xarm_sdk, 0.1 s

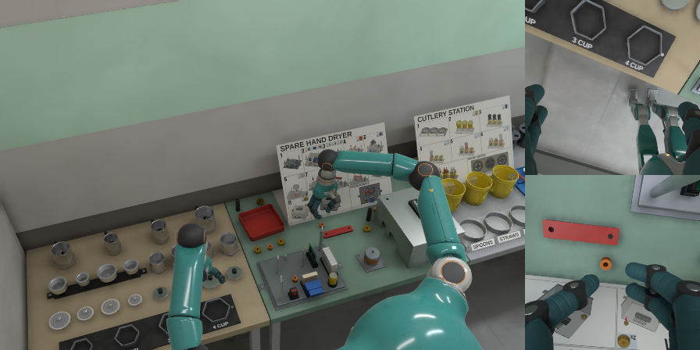R 586 -241 956, 0 1 -100, 18 98 1, 25, tips 0 -22 145, 12 21 146, -12 21 147. L 484 328 1086, 0 0 -100, 0 -100 0, 126, tips 0 75 145, 12 -74 147, -12 -74 147. Base. Camera -331 736 2346, 58 -45 -68, -62 -78 -1
right.set_servo_cartesian([585.5, -241.1, 956.5, 179.3, -0.2, 169.8])
right.set_gripper_position(170)
right.move_thumb(0.0, -21.8, 145.2)
right.move_index(11.5, 20.7, 146.3)
right.move_middle(-11.5, 20.5, 146.6)
left.set_servo_cartesian([484.2, 327.5, 1085.5, 180.0, 0.0, 0.0])
left.set_gripper_position(850)
left.move_thumb(0.0, 75.1, 145.4)
left.move_index(11.5, -74.0, 146.6)
left.move_middle(-11.5, -74.0, 146.6)
base.move(0.0, 0.0, 0.0)

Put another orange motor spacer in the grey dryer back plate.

right.set_servo_cartesian([593.2, -252.9, 919.4, 179.6, 0.0, 169.9])
right.move_thumb(0.0, -21.9, 145.2)
right.move_index(11.5, 20.8, 146.3)
right.move_middle(-11.5, 20.6, 146.5)
left.set_servo_cartesian([484.4, 327.8, 1085.2, 180.0, 0.0, 0.0])
